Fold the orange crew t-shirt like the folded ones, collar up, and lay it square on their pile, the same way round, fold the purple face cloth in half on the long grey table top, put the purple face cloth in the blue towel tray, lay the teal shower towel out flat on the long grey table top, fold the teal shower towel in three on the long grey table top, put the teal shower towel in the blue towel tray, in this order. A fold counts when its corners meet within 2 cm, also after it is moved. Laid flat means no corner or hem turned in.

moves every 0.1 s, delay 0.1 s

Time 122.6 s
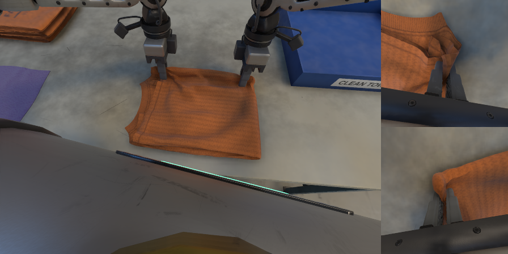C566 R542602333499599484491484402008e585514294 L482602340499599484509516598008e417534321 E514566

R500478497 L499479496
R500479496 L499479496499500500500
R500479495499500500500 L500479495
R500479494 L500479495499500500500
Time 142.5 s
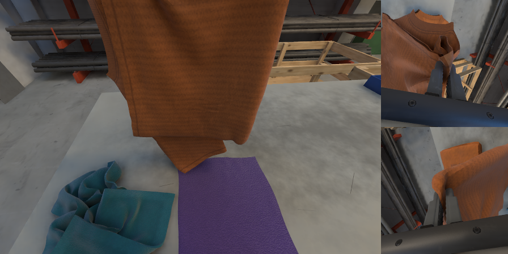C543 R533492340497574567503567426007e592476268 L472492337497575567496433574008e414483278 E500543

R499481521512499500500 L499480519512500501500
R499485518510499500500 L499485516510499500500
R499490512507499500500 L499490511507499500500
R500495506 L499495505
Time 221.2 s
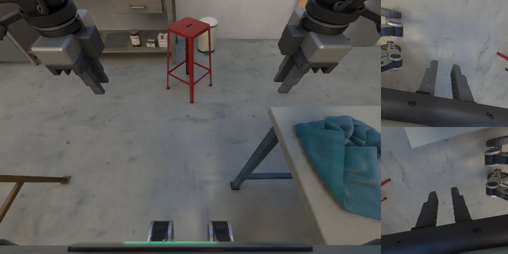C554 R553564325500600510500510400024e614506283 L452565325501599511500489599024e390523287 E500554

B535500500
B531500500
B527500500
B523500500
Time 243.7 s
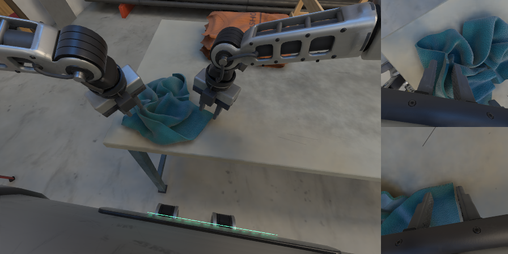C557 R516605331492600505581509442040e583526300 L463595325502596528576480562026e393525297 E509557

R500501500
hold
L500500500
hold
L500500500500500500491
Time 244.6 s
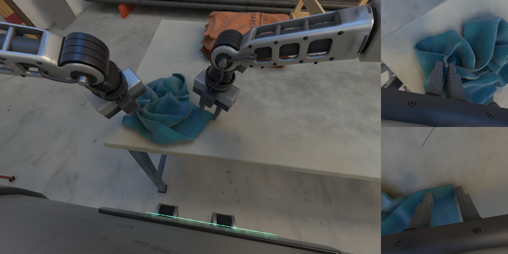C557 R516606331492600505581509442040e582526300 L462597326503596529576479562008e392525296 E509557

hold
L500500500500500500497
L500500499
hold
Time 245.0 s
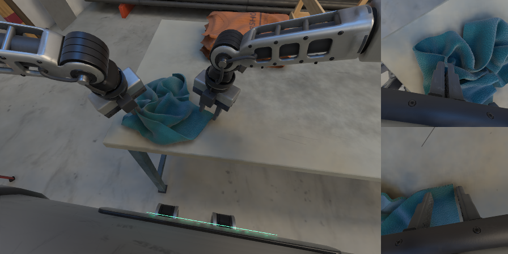C557 R516606331492600505581509442040e582526300 L462597326503596529576479562003e392525296 E509557

hold
hold
R500502500
R500505501
hold
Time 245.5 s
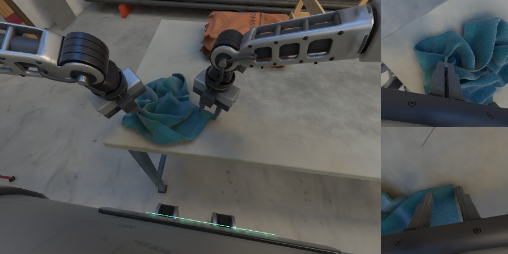C557 R516607331492600505581509442040e582527300 L462597326503596529576479562003e392525296 E509557

hold
R500501499
R500502499
R500503500
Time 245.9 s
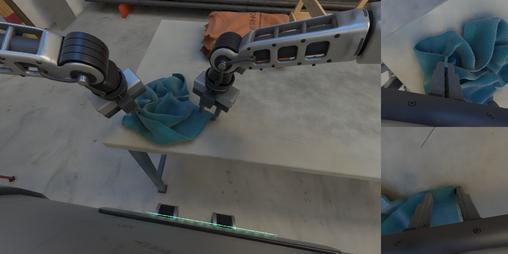C557 R516608331492600505581509442040e582527300 L462597326503596529576479562003e392525296 E509557

R499503501
R499503500
hold
hold
hold
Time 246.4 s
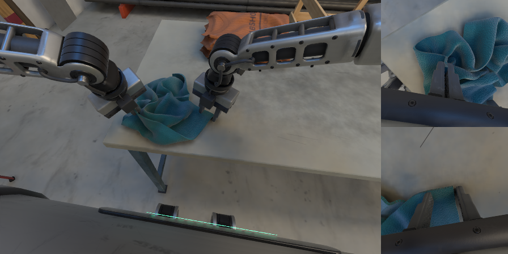C557 R516608331493600505581509442040e582527301 L462597326503596529576479562003e392525296 E509557

R499503500500500500491
hold
R500502500500500501491
hold
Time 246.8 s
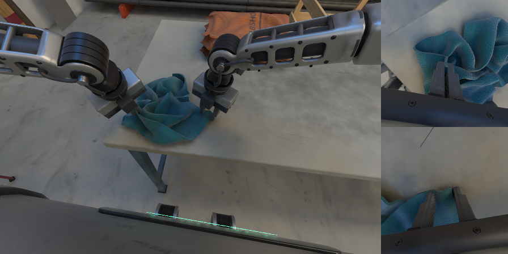C557 R516608331492600505581509442022e582528301 L462597326503596529576479562003e393525296 E509557

R501503500500501500491
hold
R501503499500500500494
hold
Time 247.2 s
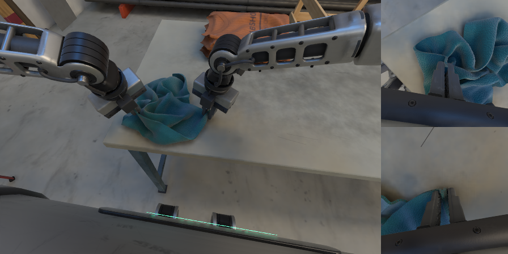C557 R516608331492599506580510442006e582528301 L462597326503596529576479562003e393525296 E509557

R501504499499500499497
hold
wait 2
R501503499500500500497
hold
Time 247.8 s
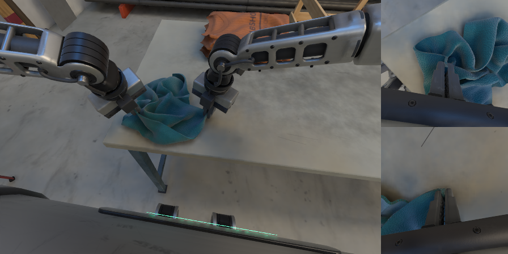C557 R516608331492599506580510441004e582528301 L462597326503596529576479562003e393525296 E509557

hold
hold
R502503499499500499500
hold
hold
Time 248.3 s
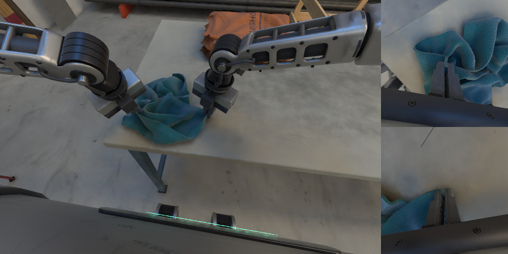C557 R516608331492599506580510441004e582528301 L462597326503596529576479562003e393525296 E509557

R503495498500503499500 L500493501499498500500
R506485497500507499500 L499485502498496499500
R508474498500511500500 L498479503497494498500
R509468497499514500500 L498475504497492498500
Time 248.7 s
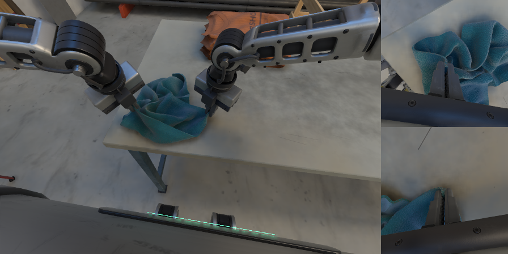C557 R518602330493600507574509434004e584523299 L462591327503596526572480566003e392523295 E509557

R509466498500515500500 L499474504496491498500
R509467498500515500500 L500473505497491498500
R509467499501515500500 L500473506498491497500
R510467500503516500500 L501473507499490497500e502487499
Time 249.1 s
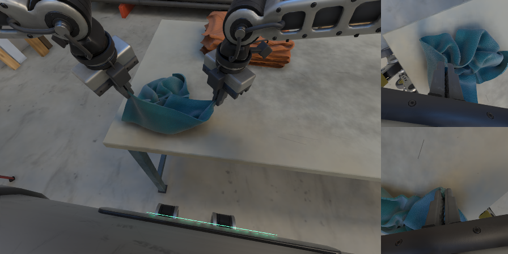C557 R522587330495599509557510419004e589515296 L462579329504597523561480576003e391519294 E509557

R509467500503516501500 L501473507500489498500
R510467501503516501500 L502473508500489498500
R510467502503516501500e506479489 L502474509500489497500
R510467501503516501500 L502473510500489497500
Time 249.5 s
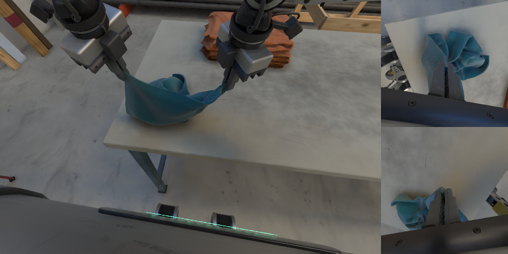C557 R527572330496599515536515408004e593506291 L462567333504597523547478586003e393514294 E509557

R510468502503516500500 L502472510500490498500
R510468503503516500500 L503473511500490498500
R510467504503516501500 L503473512500489497500
R511467504503516501500 L502473512500489497500
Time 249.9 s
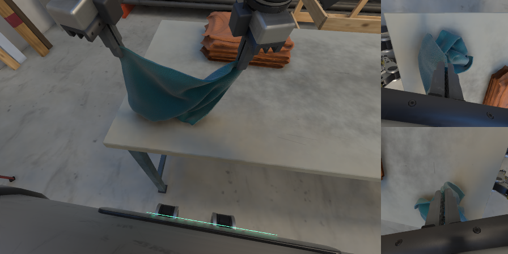C557 R531558331499598520512520403004e595499286 L464555338504597523532477592003e396510296 E509557

R511468504503516501500 L503473512500489498500
R510469504503516501500 L503473513501490498500e510486503
R508475503502513500500 L503479511501492498500e508489502
R506483503502509500500 L501486507500494499500e506493502
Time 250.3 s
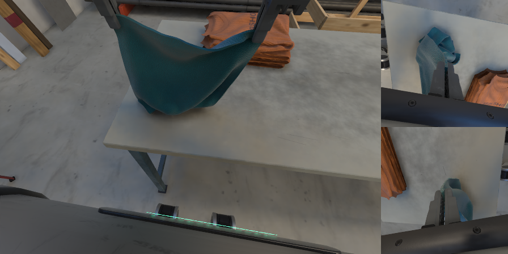C557 R536544333503597523490524403004e595493282 L465543343503597524517476595003e400505297 E509557

R502492502 L501493504500497499500e503496501
R501498501
hold
hold
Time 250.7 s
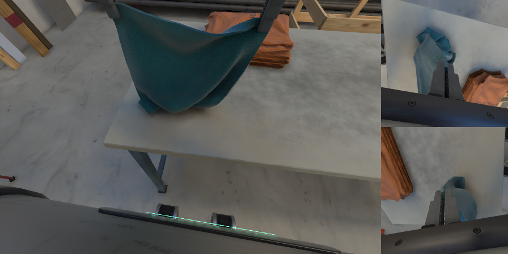C557 R536542333504597524486525404004e595492282 L465542344504597524514475596003e401504298 E509557

hold
hold
hold
R500500500500501500500
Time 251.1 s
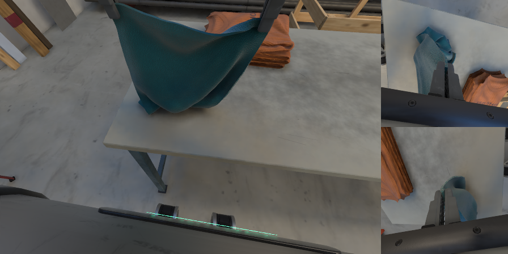C557 R536542333504597524486525404004e595492282 L465542344504597524515475596003e401504298 E509557

hold
hold
hold
hold
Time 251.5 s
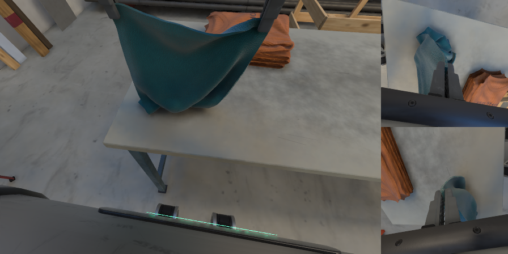C557 R536542333504597524486524404004e595492282 L465542344504597524515475596003e401504298 E509557

hold
hold
hold
hold
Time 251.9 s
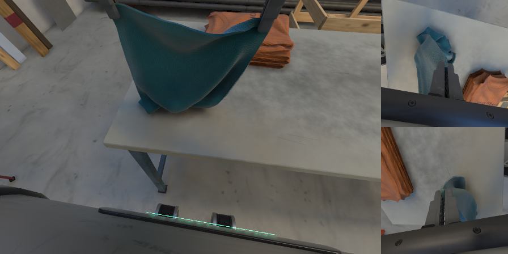C557 R536542333504597524486524404004e595492282 L465542344504597524515475596003e401504298 E509557

hold
hold
hold
hold
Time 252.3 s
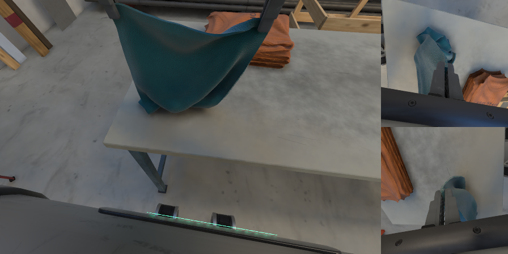C557 R536542333504597524486524404004e595492282 L465542344504597524515475596003e401504298 E509557

hold
hold
hold
hold
hold
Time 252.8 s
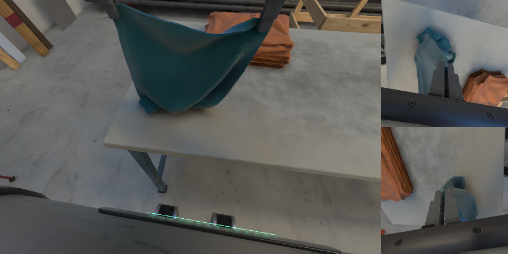C557 R536542333504597524486524404004e595492282 L465542344504597524515475596003e401504298 E509557

hold
hold
R501489500503500500500 L499489500502500500500
R502476499505500499500e500488490 L498477500505500499500
R502466498508500499500e499484487 L498466499508499499500
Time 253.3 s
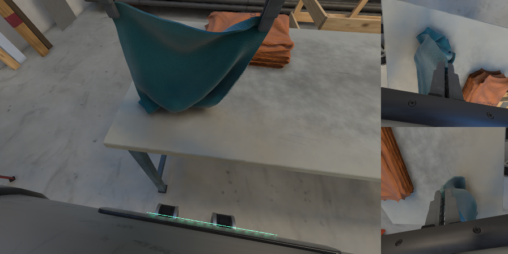C557 R537539333504596527486527405004e595490279 L465539344504596526515473595003e400502296 E509557

R502460499509501499500e499484486 L498460500509499499500
R503457500510501499500e499484485 L499458500510500498500
R504457500510500498500 L499458500510500498500
R503456500510500498500 L498457500510500499500
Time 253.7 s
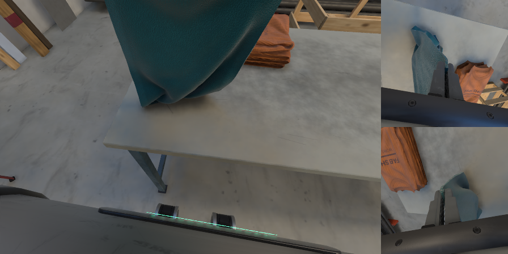C557 R538521333506592539486540409004e595483273 L464521344506592540513460591003e400497293 E509557

R503457500510500499500 L499457500510500499500
R503457499511500499500 L500458500510500498500
R504457499511500498500 L500458500510500498500e504485491
R504456500511501498500 L500457500511500499500e505484490
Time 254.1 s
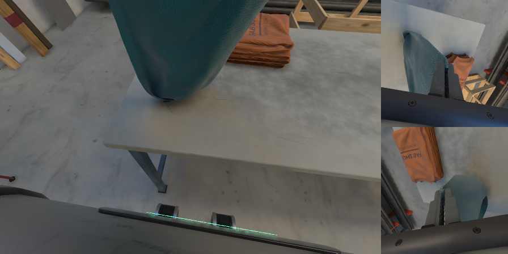C557 R539502332508584553487554417004e594478268 L464502344508585553512447584003e402491290 E509557

R503456500511501498500 L500457500511500499500
R503456500511500498500 L500456500512500498500
R504457500512500498500e494488486 L500456501512500498500
R505456500513500498500e494488485 L502456500512500498500
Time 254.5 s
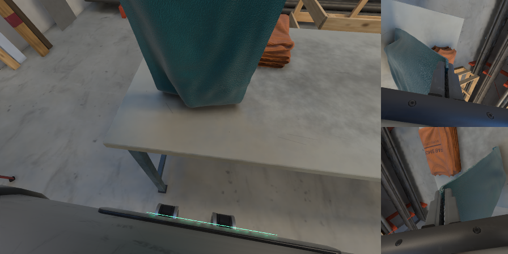C557 R540482332510574566489567426004e591472262 L464482344510574566511433573003e405485287 E509557

R505456499513500498500 L502456500513499498500
R504456500512501498500 L503456500513499498500
R504455500512501498500 L503456500512500498500
R505455500513500498500 L503455500513500499500
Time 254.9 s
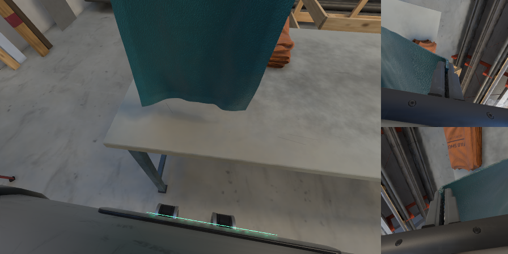C557 R542463332512561578490579440004e587468258 L466463343512561579509420560003e410479284 E509557

R505457499513500498500 L504457500513499499500
R504466500510501498500 L504466499510499499500
R502476501507501498500 L502477500507500499500e506492493
R501488501504500499500 L500488501
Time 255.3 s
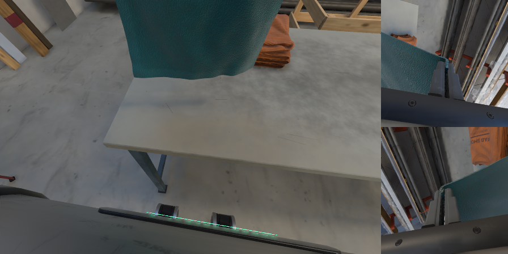C557 R543446332514548587493588453004e583466255 L467446343513547587507412547003e415474281 E509557

hold
hold
hold
hold
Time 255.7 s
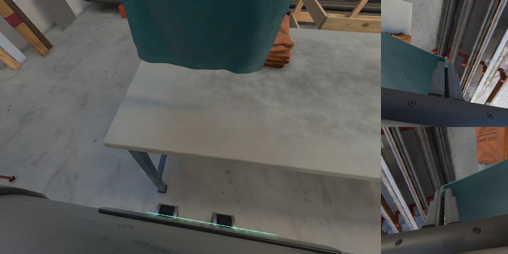C557 R544444332513546588493589455004e583466255 L467444343513546588507411545003e415473281 E509557

R500498500 L499498500
R501493500e500492498 L500493500e499493500
R501485500e501484498 L500486500e498485500
R500479499e500479499 L499479500e499480500
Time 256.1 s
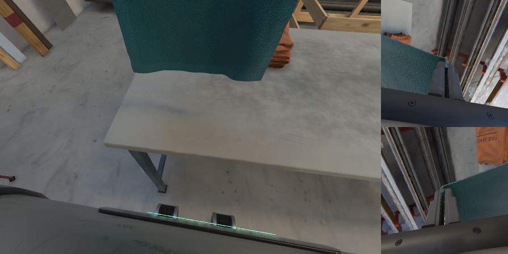C557 R544444332514546588493589455004e583464255 L467444343513546588507411545003e415472281 E509557

R500475500e497478500 L499474500e503477500
R500475500e497478500 L500475500e503478500
R500478500e499479500 L500478500e500479499
R500479500e500480500 L499479500e499480500
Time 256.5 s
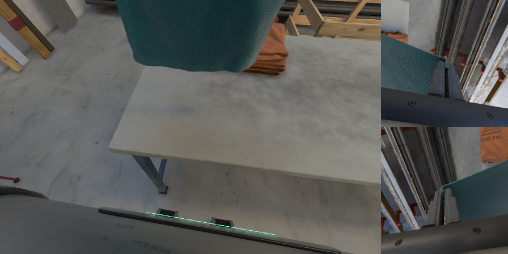C557 R544442332513546588493589455004e582464255 L467442343513546588507411545003e416471281 E509557

R500480500e501480500 L499480500e499481500
R500481500e501480499 L500481501e499481500
R501481500e502480499 L500481500e498481500
R501485500e505481500 L500485500e495482501
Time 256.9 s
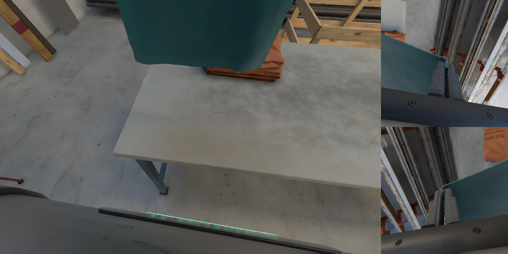C557 R543442332514546588493589455004e582464255 L467443343513546588507411545003e416472281 E509557

R500492500e505488500 L499492500e495490501
R500498500
R501500500
hold
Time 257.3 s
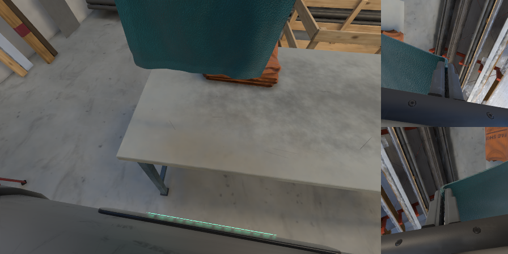C557 R543444332513546588493589455004e584466255 L467444343513546588507411545003e415474281 E509557

hold
hold
hold
hold
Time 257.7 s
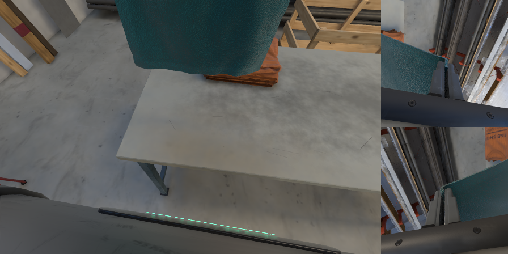C557 R544444332513546588493589455004e584465255 L467444343513546588507411545003e415474281 E509557

hold
hold
hold
hold
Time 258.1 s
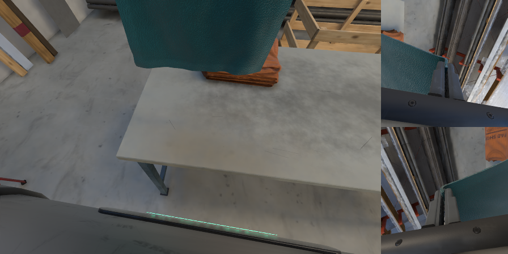C557 R544444332513546588493589455004e584465255 L467444343513546588507411545003e415474281 E509557

hold
hold
hold
hold
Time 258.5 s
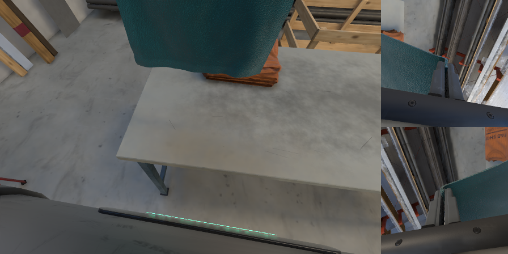C557 R544444332513546588493589455004e584465255 L467444343513546588507411545003e415474281 E509557

hold
hold
hold
L500500500
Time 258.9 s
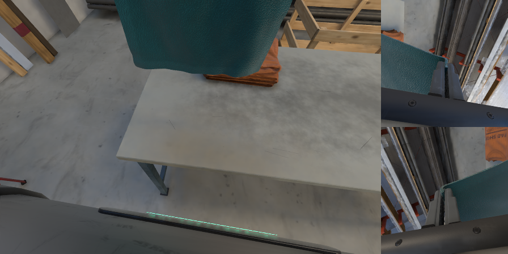C557 R544444332513546588493589455004e584465255 L467444343513546588507411545003e415474281 E509557

hold
hold
hold
hold
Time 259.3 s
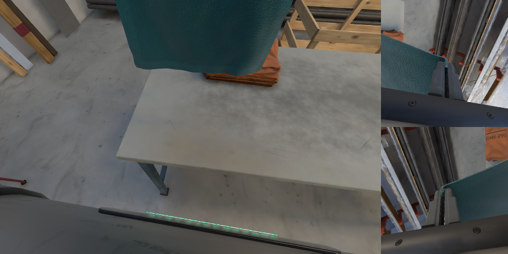C557 R544444332513546588493589455004e584465255 L467444343513546588507411545003e415474281 E509557

hold
hold
hold
hold
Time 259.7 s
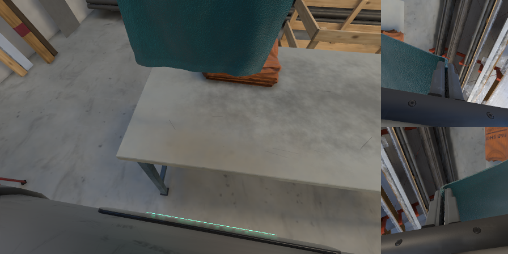C557 R544444332513546588493589455004e583465255 L467444343513546588507411545003e415474281 E509557

hold
hold
hold
hold
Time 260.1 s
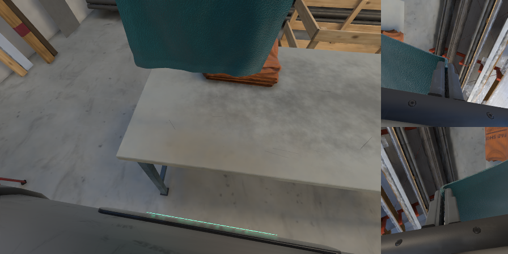C557 R544444332513546588493589455004e583465255 L467444343513546588507411545003e415474281 E509557

hold
hold
hold
B499500496
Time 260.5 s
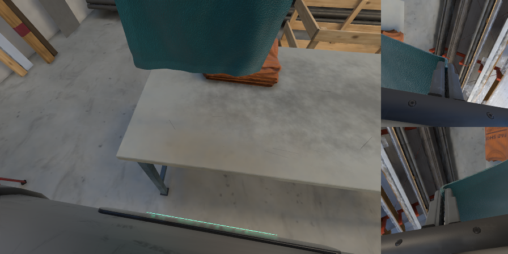C557 R544444332513546588493589455004e583465255 L467444343513546588507411545003e415474281 E509557

B496500486
B491500471
B486501456
R502499498 L501499498 B482501444
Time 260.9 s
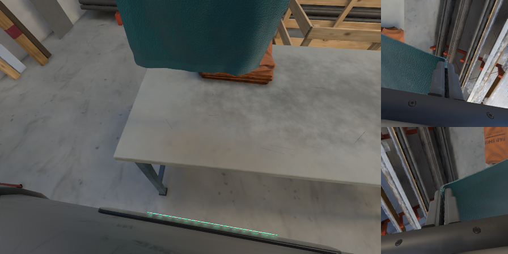C557 R544444332514546588493589455004e584465252 L467444343513546588507411545003e416474282 E509557

R502499498 L501499499 B480501436
B479501432
B479501432
B480501435
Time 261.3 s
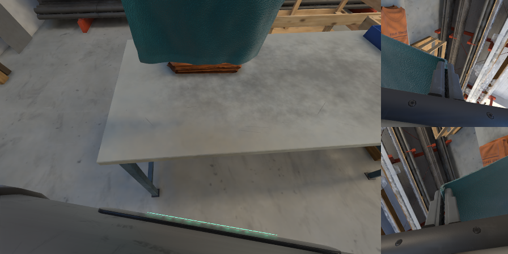C557 R544444332513546588493589455004e584466251 L468444343513546588507411545003e416473282 E509557

B482501442
B485501452
B489501465
R499500501 L498500500 B494500479
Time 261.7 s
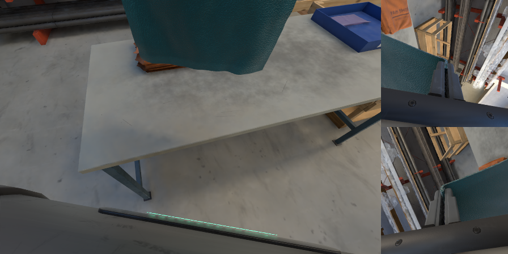C557 R544444332513545588493589455004e584466253 L468444343513546588507411545003e415474282 E509557

B498500492
R499501502 L498501501 B500500494
B501500486
B501500475
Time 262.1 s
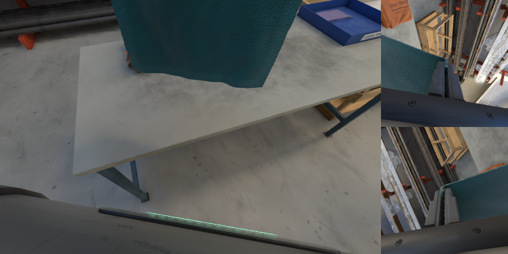C557 R543444332513546588493589455004e584465254 L467444343513546588507411545003e415474282 E509557

R503499499 L502499500 B500500466
B499500457
B499500450
B500500443
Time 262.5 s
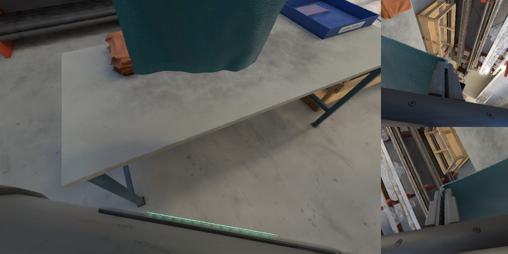C557 R544444332513545588493589455004e584465253 L468444343513546588507411545003e416474283 E509557

R501500500 L500500500 B500500437
B500500432
L501500500 B500500428
R501500499 B500500424
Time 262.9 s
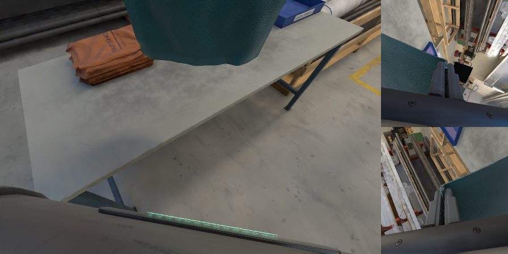C557 R544444332513545588493589455004e585466252 L468444343513546588507411545003e417474283 E509557

B500500422
B500500421
B500500421
B500500421
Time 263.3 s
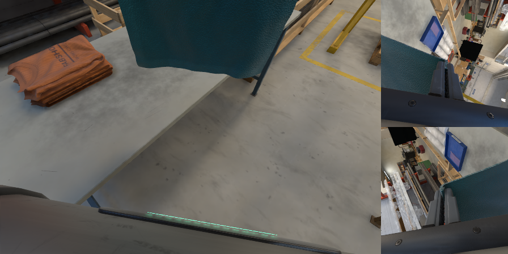C557 R544444332513545588493589455004e585466252 L468444343513546588507411545003e417473284 E509557

B500500424
B500500427
B500500431
B500500436
